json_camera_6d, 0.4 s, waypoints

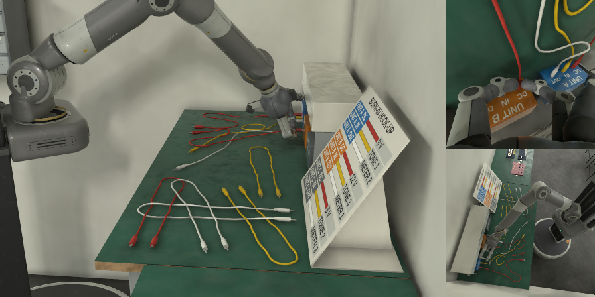R 229 -64 1685, 48 64 61, 10 -72 68, 4, tips 0 -16 159, 30 126 156, 0 11 161, -30 127 155. Base. Camera 560, 0 -94 -35
{"arm": {"position": [0.229, -0.064, 1.685], "rotation": [-0.873, 0.269, 0.407, 0.096, -0.724, 0.683], "gripper": 0.004, "thumb": [0.000, -0.016, 0.159], "index": [0.030, 0.126, 0.156], "middle": [0.000, 0.011, 0.161], "ring": [-0.030, 0.127, 0.155]}, "base": [0.000, 0.000, 0.000]}

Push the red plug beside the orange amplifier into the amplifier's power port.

{"arm": {"position": [0.225, -0.056, 1.691], "rotation": [-0.875, 0.270, 0.402, 0.091, -0.724, 0.684], "gripper": 0.016, "thumb": [0.000, -0.021, 0.158], "index": [0.030, 0.125, 0.157], "middle": [0.000, 0.019, 0.160], "ring": [-0.030, 0.126, 0.156]}, "base": [0.000, 0.000, 0.000]}
